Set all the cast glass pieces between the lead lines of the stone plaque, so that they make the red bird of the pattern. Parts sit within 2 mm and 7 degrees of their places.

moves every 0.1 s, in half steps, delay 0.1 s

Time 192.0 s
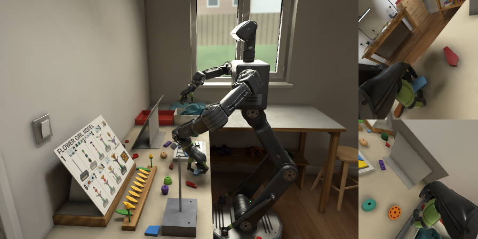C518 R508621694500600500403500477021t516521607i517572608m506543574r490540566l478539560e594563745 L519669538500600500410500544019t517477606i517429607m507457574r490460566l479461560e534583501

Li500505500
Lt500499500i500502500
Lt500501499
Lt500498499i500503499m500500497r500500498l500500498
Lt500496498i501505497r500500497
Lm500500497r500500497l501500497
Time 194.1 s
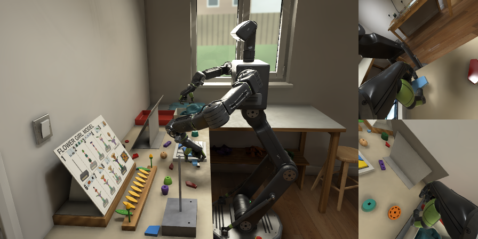C518 R508621694500600500403500477021t516521607i517572608m506543574r490540566l478539560e594563745 L515658546501600500400501490015t517474607i517433607m507456563r490458556l478458551e535580498

L488498534500432502500
L488498534502434502500
L488498534502434500500e516496486
L486498534502432500500e518492484
L488498534500432502500
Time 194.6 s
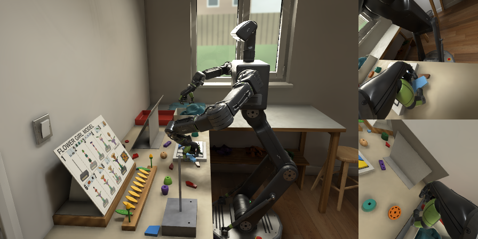C518 R508621694500600500403500477021t516521607i517572608m506543574r490540566l478539560e594563745 L512658555501600500425501434015t517474607i517433607m507456563r490458556l478458551e539581496

L488498534500432502500
L488498534502432502500
L488498534502434502500
L488498534500434502500
L488498534500434502500
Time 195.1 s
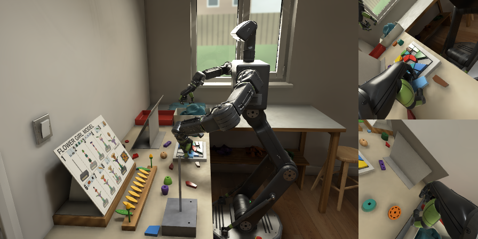C518 R508621694500600500403500477021t516521607i517572608m506543574r490540566l478539560e594563745 L508658565501600500479500402015t517474607i517433607m507456563r490458556l478458551e545580492

L488498534500434502500
L490498534500436502500
L492498534502438500500e510520502
L492496536502438500500e518542506
L490498536500436500500e522562514
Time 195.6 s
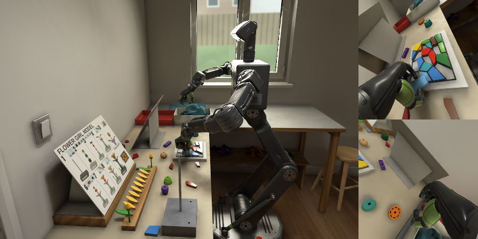C518 R508621694500600500403500477021t516521607i517572608m506543574r490540566l478539560e594563745 L504658574501600500537499407015t517474607i517433607m507456563r490458556l478458551e547581491

L488498534500434502500e518568524
L486498534500432502500
L486496536500430502500
L486498534500430500500
L486498534498430500500
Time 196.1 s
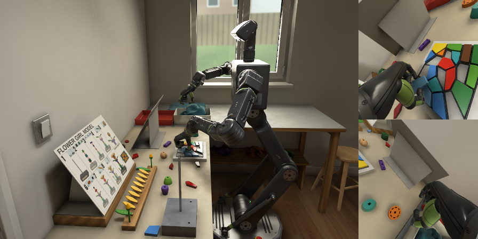C518 R508621694500600500403500477021t516521607i517572608m506543574r490540566l478539560e594563745 L501658584501600501584500446015t517474607i517433607m507456563r490458556l478458551e551598498

L488500534498432500500
L488500534498432500500e485566586
L492502526498442500500
L494506520498456500500
L498508510498472500500
